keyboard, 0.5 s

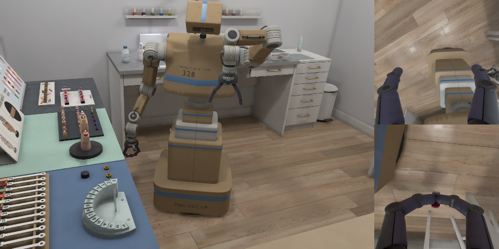R -316 1145 1858, -7 98 17, -92 0 -40, 0, tips 0 -10 130, 0 7 130. L 216 565 1468, 0 100 0, -100 0 8, 126, tips 0 75 146, 0 -74 147. Base. Camera 1412, 2 43 90, 100 -5 0

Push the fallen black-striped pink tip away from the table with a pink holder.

L> d1 B -65 26 12.8
